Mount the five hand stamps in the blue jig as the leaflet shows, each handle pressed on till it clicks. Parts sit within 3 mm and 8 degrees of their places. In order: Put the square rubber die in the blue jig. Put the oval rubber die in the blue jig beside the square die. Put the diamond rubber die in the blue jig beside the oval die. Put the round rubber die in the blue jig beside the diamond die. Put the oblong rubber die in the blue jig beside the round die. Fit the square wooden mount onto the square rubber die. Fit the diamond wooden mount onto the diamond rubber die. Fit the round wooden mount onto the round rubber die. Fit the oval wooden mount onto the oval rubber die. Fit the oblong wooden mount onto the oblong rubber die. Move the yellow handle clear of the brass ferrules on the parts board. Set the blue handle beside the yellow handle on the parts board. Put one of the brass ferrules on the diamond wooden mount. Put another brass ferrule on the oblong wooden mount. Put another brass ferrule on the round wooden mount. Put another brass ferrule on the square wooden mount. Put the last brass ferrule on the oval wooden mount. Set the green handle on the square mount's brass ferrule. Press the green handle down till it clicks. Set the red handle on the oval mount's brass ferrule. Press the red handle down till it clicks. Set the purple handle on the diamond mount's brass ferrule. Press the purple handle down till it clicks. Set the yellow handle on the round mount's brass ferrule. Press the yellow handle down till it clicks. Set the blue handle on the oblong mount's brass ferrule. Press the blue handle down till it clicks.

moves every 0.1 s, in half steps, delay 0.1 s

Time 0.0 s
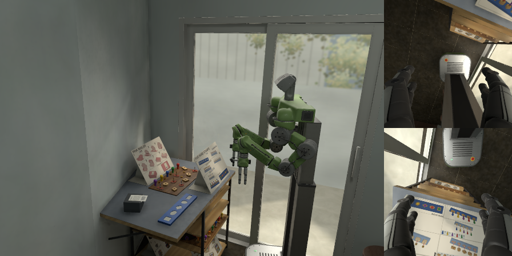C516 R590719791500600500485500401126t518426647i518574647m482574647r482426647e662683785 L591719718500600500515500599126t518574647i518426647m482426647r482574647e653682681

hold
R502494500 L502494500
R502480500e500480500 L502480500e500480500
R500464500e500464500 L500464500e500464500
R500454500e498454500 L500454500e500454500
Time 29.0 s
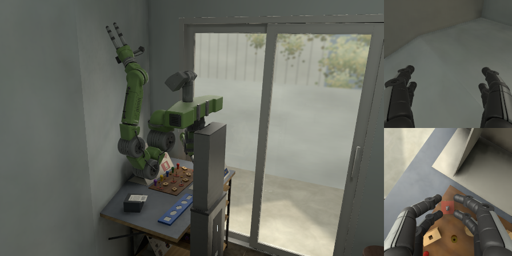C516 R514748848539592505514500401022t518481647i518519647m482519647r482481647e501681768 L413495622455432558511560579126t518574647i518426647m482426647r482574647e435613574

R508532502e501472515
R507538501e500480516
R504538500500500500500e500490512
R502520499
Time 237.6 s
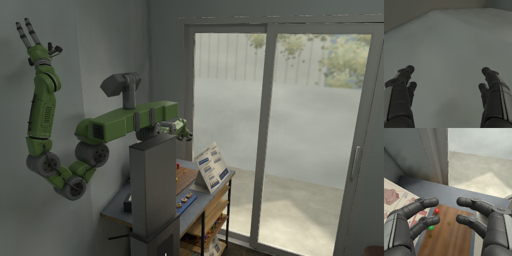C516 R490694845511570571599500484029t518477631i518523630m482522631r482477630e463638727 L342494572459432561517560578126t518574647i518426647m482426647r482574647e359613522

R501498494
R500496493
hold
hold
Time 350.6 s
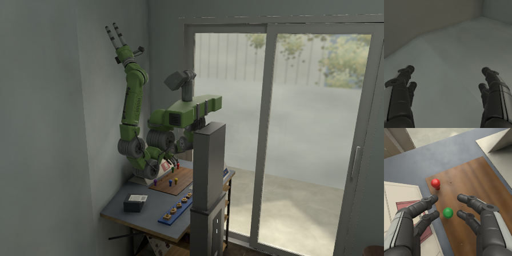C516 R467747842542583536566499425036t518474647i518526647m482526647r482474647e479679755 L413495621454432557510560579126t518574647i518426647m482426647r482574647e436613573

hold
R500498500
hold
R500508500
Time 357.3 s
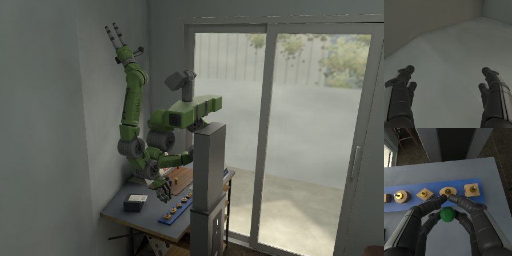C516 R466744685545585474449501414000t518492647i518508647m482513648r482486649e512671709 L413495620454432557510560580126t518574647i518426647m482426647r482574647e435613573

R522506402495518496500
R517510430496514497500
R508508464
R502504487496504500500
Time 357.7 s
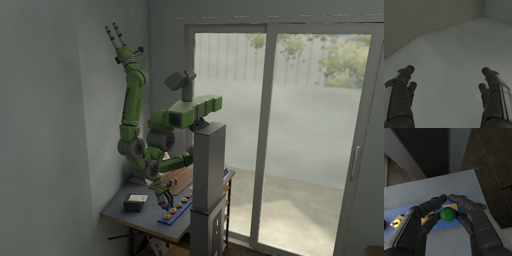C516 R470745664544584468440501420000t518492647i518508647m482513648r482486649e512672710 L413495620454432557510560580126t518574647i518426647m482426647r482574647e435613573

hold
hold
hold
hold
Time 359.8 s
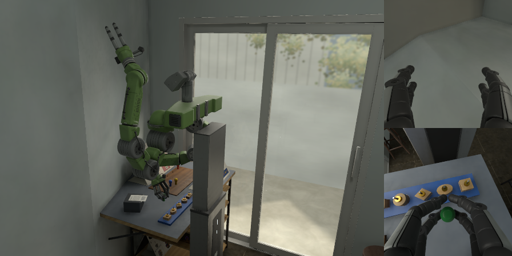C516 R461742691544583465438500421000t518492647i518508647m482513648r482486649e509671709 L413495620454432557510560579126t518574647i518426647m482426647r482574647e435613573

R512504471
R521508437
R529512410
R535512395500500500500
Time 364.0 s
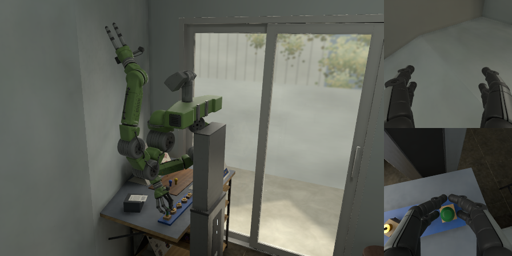C516 R469748663543583465438499421000t518492647i518508647m482526646r482474647e512675710 L413495620454432557510560580126t518574647i518426647m482426647r482574647e435613573

R478478523
R474494523
R478506519
R490512510
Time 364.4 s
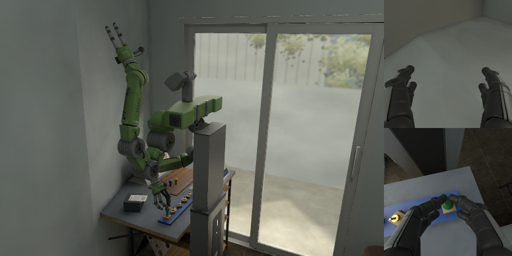C516 R465745667544583466438500421000t518492647i518508647m482526646r482474647e509673709 L413495620454432557510560579126t518574647i518426647m482426647r482574647e435613573

R498512505
R504514503
R504516503501500502500i500498499
Rt499502500i500495498
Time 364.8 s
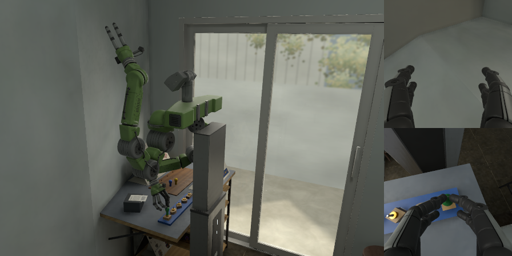C516 R464747668544583466438500421003t519491647i518511647m482526646r482474647e508674709 L413495620454432557510560579126t518574647i518426647m482426647r482574647e435613573

Rt498503500i500493498
Rt496503500i500490497
Rt495504500i500488496
R504508503t498503500i500490497
R504486503t499501500i500497499e511502503
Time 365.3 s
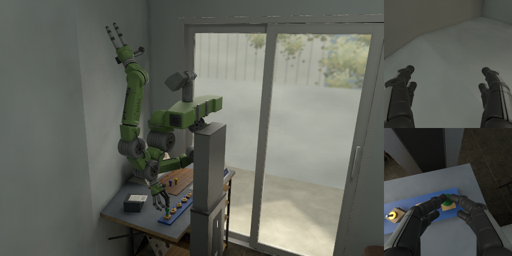C516 R464747668544583465438500421003t519491647i518510648m482526646r482474647e507674709 L414495620454432557510560580126t518574647i518426647m482426647r482574647e435613573

R501462506501502502500t501500499i500502500e516500505
R484448529501512502500t501497499i500506500m500502500r500498500e518500504
R468448558501526502500t501486499i500515500m500507500r500493500
R451466583501538502500t500483500i500517500m500511500r500489500
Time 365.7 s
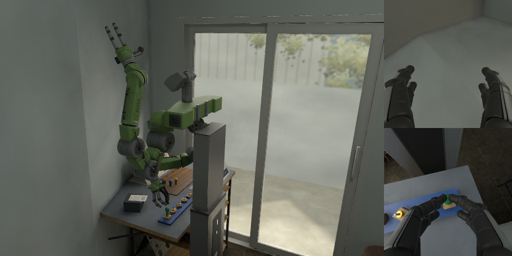C516 R462740670542583464435500424003t519491647i518510647m482526647r482474647e510674709 L413495620454432557510560579126t518574647i518426647m482426647r482574647e435613573

R442482599504546503500i500513500m500508500r500492500
R436492609505548502500m500503500r500497500
R433494613505550502500t499498500m500499500r500502500
R432494614505552502500m500497500r500504500
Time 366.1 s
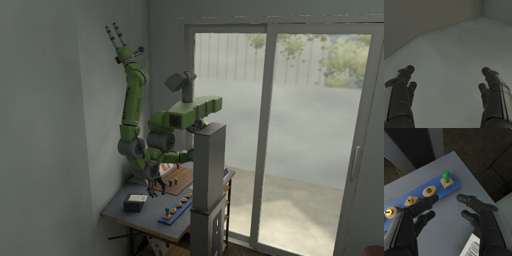C516 R450735689528584454415500448035t519474647i518526647m482535647r482465647e508672709 L413495620454432557510560579126t518574647i518426647m482426647r482574647e435613573

R432494614505552502500m500496500r500505500
R434494615505552502500m500495500r500505500
R440494616507554501500m500495500r500505500
R449494620507556501500m500495500r500505500
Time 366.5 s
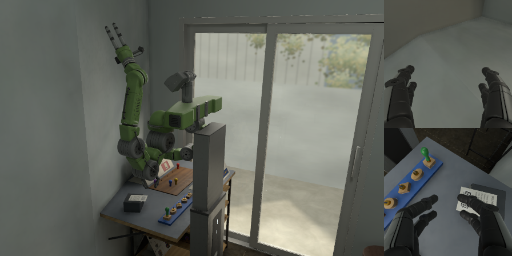C516 R435734713509586449401500483036t518474647i518526647m482532647r482469647e499672713 L413495620454432557510560579126t518574647i518426647m482426647r482574647e435613573

R457496623507558501500m500496500
R470498625507562501500
R479500627507564501500
R491502627507566501500
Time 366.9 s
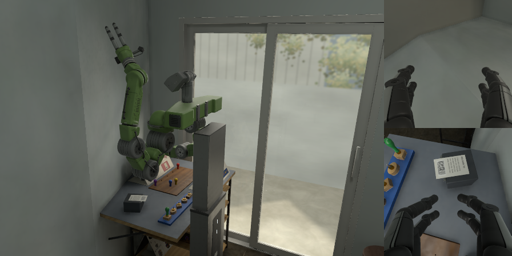C516 R424733738489587453403501525036t518474647i518526647m482527647r482474647e492672721 L413495620454432557510560579126t518574647i518426647m482426647r482574647e435613573

R504504625504566500500
R514506624504564500500
R522506622506564499500
R532508619505566497500
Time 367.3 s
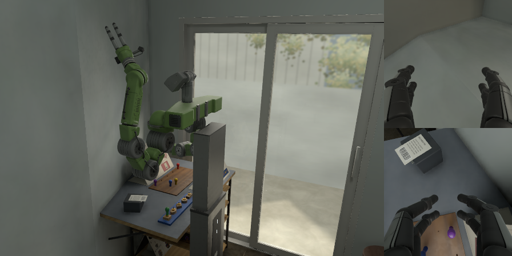C516 R423734765470588464425501566037t518474647i518526647m482526647r482474647e491673728 L413495620454432557510560579126t518574647i518426647m482426647r482574647e435613573

R540508617504566498500
R549510617504564498500
R555510616504564498500
R563512614504564498500
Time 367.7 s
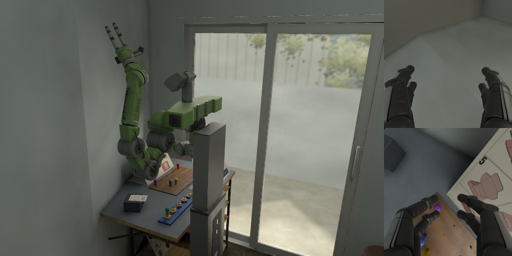C516 R431736790459590482462501593037t518474647i518526647m482526647r482474647e493673734 L413495620454432557510560579126t518574647i518426647m482426647r482574647e435613573

R568512611504564498500
R570514610503564496500
R570512610503564496500
R572512609503564496500
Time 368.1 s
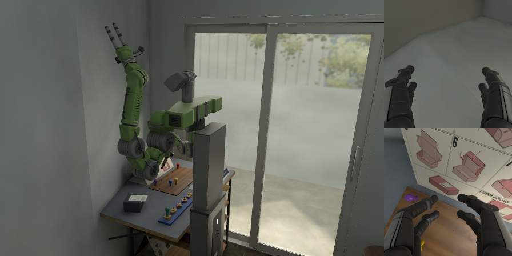C516 R444739814457590502507501600037t518474647i518526647m482526647r482474647e496674741 L413495620454432557510560579126t518574647i518426647m482426647r482574647e435613573

R574512608503564496500
R574512608501562497500
R573514606501562497500
R571514607501562497500
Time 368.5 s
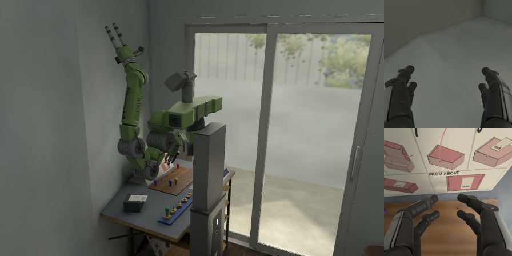C516 R459742837464591519550501587037t518474647i518526647m482526647r482474647e498672751 L413495620454432557510560579126t518574647i518426647m482426647r482574647e435613573

R565516601501560497500
R550518584503548496500
R531520563504536498500
R516512534502520499500
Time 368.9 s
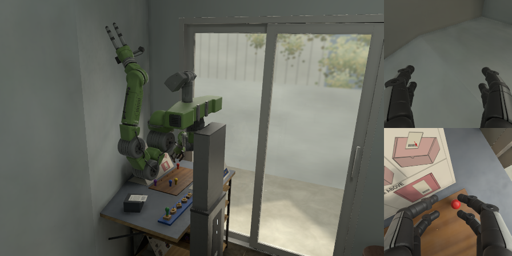C516 R472746859476592530580501560037t518474647i518526647m482526647r482474647e498668766 L413495621454432557510560579126t518574647i518426647m482426647r482574647e435613573

R507502510502508499500
hold
hold
hold
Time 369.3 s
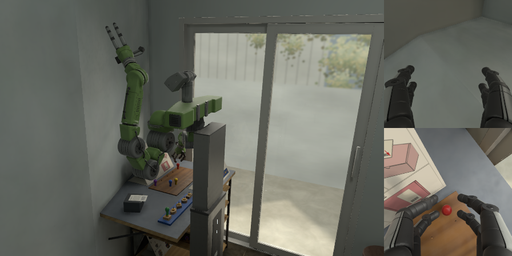C516 R474748863479592533585500552037t518474647i518526647m482526647r482474647e498666770 L413495621454432557510560579126t518574647i518426647m482426647r482574647e436613573

R500500500
R498510501e498492505
R497524499
R496536497
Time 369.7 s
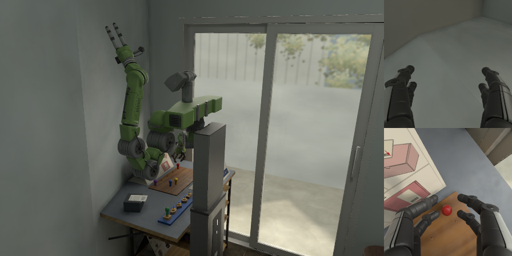C516 R474749863480592533585500552037t518474647i518526647m482526647r482474647e498666770 L413495620454432557510560579126t518574647i518426647m482426647r482574647e435613573

R496540497
R499538498
R499536498
R501526497
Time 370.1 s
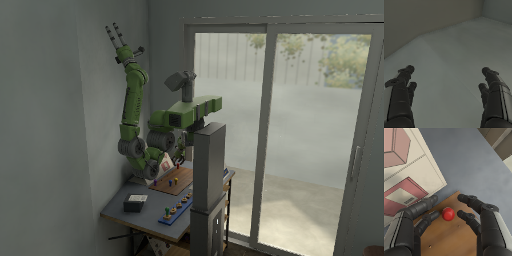C516 R473757863480592533585500552037t518474647i518526647m482526647r482474647e497667773 L413495621454432557510560579126t518574647i518426647m482426647r482574647e436613573

R502512499
R502502499
hold
hold
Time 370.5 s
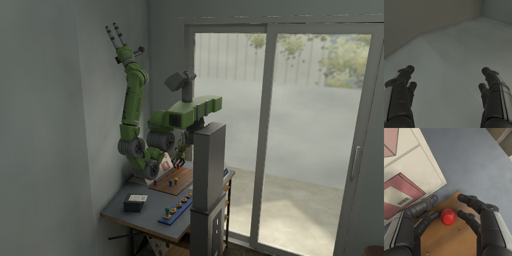C516 R473761863480592533585500552037t518474647i518526647m482526647r482474647e497667775 L413495621454432557510560579126t518574647i518426647m482426647r482574647e436613573

hold
hold
R500496496
hold
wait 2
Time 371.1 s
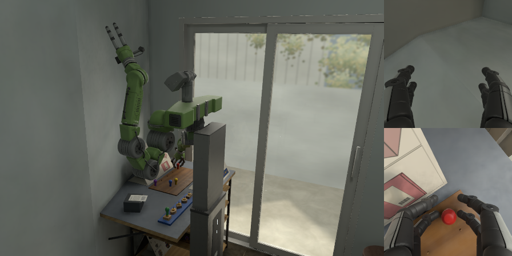C516 R473760863480592533585500552037t518474647i518526647m482526647r482474647e497668774 L413495621454432557510560579126t518574647i518426647m482426647r482574647e436613573

Rt500507502i500496501m500496501r500504501
hold
Rt500508501i500496501m500496501r500504501
Rt500511499i500495501m500496501r500505501
Rt500511498i500494500m500495501r500506500
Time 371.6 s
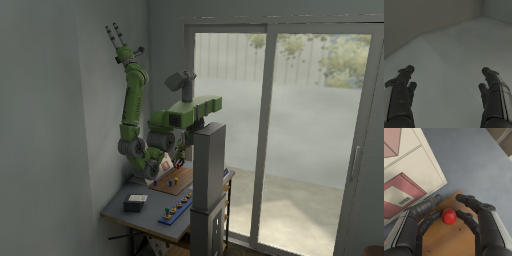C516 R473760863480592533585500552025t518482648i518523648m482522648r482478648e497668774 L413495621454432557510560579126t518574647i518426647m482426647r482574647e436613573

Ri500493500m500494501r500506500
Ri500493499m500493499r500507499
Ri500493499m500492499r500507499
Ri500492499m500492498r500507499
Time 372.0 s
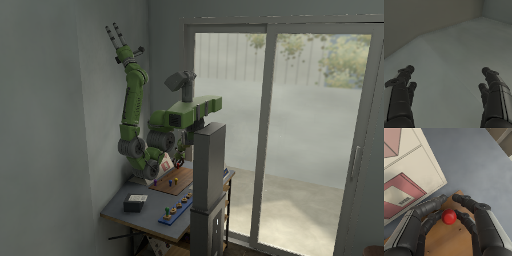C516 R473760863480592533585500552007t518491647i518515648m482516648r482485648e497668774 L413495621454432557510560579126t518574647i518426647m482426647r482574647e436613573

Ri500494499m500492498r500507499
Rm500492498r500508498
Rr500510497
R502494499r500510496
